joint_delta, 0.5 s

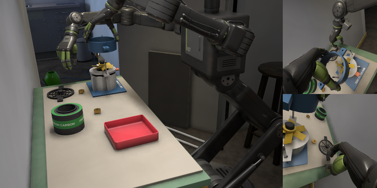R joints 99 46 -97 65 121 -62 -41, 606 -255 108, 0 3 -100, 57 82 3, 34, tips 15 22 124, 24 71 125, 6 71 125, -10 40 66, -21 39 59. L joints 116 5 -87 85 84 -76 59, 472 -122 239, 1 0 -100, -90 43 -1, 96, tips 14 19 120, 21 -110 122, 4 -110 124, -12 -106 121, -28 -103 103. Torso joints 334. Base. Camera 672 1103 486, -26 -89 -38, -95 30 -4

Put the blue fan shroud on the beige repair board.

R564469512442510421512501t500500500i500500500m500501500r500501500l500500500 L487706504690512501466500t497488502i499514504m501509501r500505502l500500500 B500500500
